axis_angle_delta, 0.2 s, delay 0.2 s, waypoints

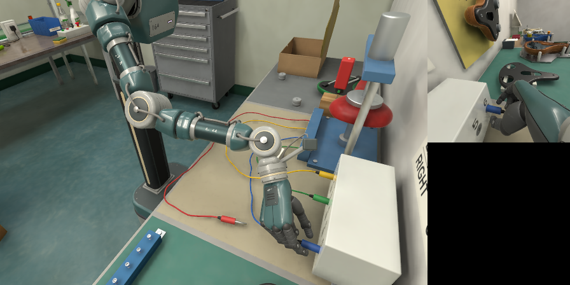R 745 -360 63, 66 1 -75, 1 -100 0, 16, tips 14 25 124, 15 69 125, 7 43 72, -10 41 64, -22 40 57. Base. Camera 734 -684 554, -42 66 -62, 86 51 -4

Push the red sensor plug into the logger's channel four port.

position: -4.2 -0.1 2.6; rotation: 0.19 -0.74 -0.64 0.3; gripper: 1.6; thumb: 0.0 0.0 0.0; index: -0.1 0.1 0.0; middle: -0.1 0.0 0.1; ring: 0.0 0.0 0.1; little: 0.0 0.0 0.2
base: 0.0 0.0 0.1
